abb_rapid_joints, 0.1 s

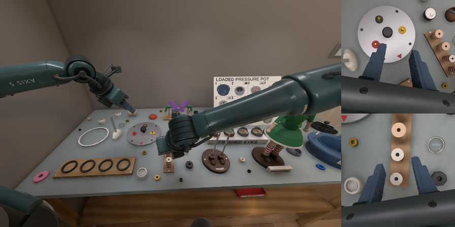R joints 117 4 -113 112 -105 55 86, 405 88 845, 44 25 -86, 50 -87 0, 41. L joints 138 70 -125 115 -81 63 18, 480 284 958, 48 -23 -84, -43 -90 0, 36. Torso joints 250. Base. Camera 116 20 1199, 82 19 -54, 22 -97 0
T_ROB_R: MoveAbsJ [116.8,4.1,-113.2,112.0,-104.9,55.2,86.0], vmax, fine, tool0;
T_ROB_R: g_MoveTo 41.1;
T_ROB_L: MoveAbsJ [137.7,69.6,-124.6,115.0,-81.4,62.5,17.9], vmax, fine, tool0;
T_ROB_L: g_MoveTo 36.3;
Set_torso [250.2];
Set_base [0.0,0.0,0.0];

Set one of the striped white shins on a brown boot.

T_ROB_R: MoveAbsJ [114.3,2.3,-116.1,109.4,-108.1,52.3,86.7], vmax, fine, tool0;
T_ROB_L: MoveAbsJ [137.7,69.6,-124.6,115.0,-81.3,62.6,17.8], vmax, fine, tool0;
Set_base [0.0,-0.2,0.0];
